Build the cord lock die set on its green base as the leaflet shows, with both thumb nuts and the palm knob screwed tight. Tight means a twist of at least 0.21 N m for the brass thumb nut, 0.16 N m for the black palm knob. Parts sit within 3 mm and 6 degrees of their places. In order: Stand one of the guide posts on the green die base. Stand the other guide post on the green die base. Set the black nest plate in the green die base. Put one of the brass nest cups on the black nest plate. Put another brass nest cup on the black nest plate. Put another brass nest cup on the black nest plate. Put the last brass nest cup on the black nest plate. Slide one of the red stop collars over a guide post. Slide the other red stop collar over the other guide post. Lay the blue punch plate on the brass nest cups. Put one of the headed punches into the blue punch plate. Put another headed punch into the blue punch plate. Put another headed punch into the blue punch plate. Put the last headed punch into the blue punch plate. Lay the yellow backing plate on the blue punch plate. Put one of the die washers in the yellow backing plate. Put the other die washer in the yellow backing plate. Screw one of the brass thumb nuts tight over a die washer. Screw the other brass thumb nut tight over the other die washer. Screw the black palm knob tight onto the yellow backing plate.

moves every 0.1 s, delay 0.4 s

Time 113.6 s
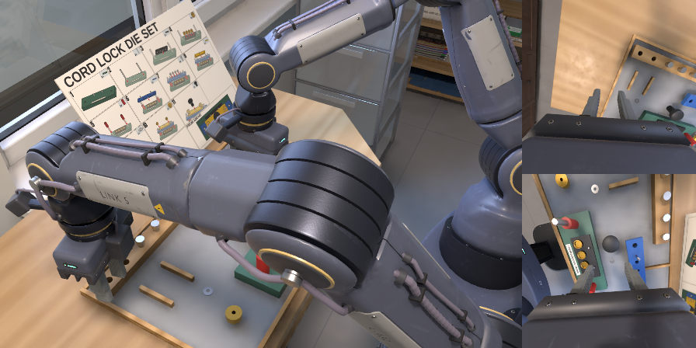C543 R496655417497600494417501555057e571570436 L448650351500600500525500597032e513570311

R497529525500497501500
R499521511
R501511503
R501504500
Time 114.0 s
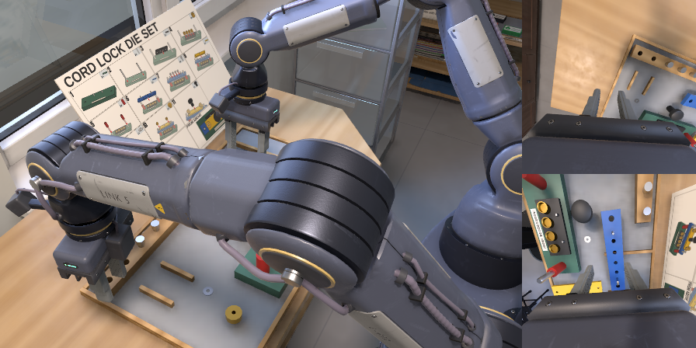C543 R493663439496599490411501546057e569577446 L448650351500600500525500597032e513570311

R501501499500500500500
hold
hold
hold
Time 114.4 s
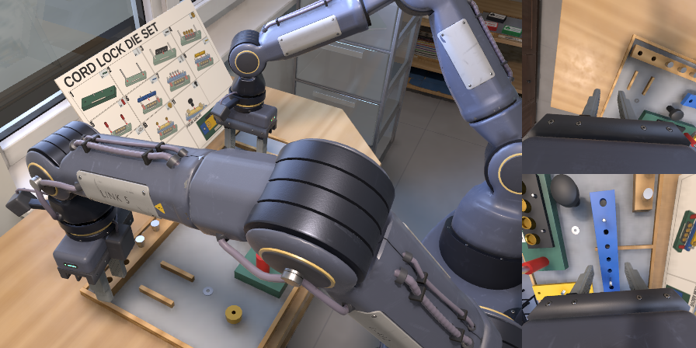C543 R493670442496599490411500545057e567579448 L448650351500600500525500597032e513570311

R501502499
R501505499501499500500
R500512498
R499519497
R500522498
R500521498
